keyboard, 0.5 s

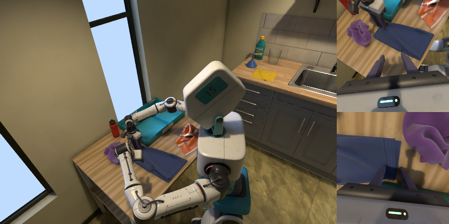R -301 1115 1002, 8 99 -7, -75 11 65, 51. L -252 943 754, 4 89 46, 100 -3 -3, 60. Base. Camera 1132, -4 62 79, 100 7 0

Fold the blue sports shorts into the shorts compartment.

R> f3 x6
